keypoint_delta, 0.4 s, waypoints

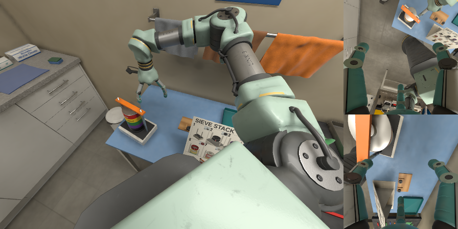R -104 437 480, 2 100 4, 70 -4 71, 131, tips 0 -74 147, 63 37 147, -64 37 148. L -298 -2 270, 0 100 0, 85 0 53, 142, tips 0 82 147, 71 -41 147, -71 -41 147. Base. Head -32 52. Camera 1530, 0 79 61, 100 0 0

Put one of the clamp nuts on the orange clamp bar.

R548522510504500509498502488t500506499i495496499m503498499 L500500500500500500500500500 B500500500
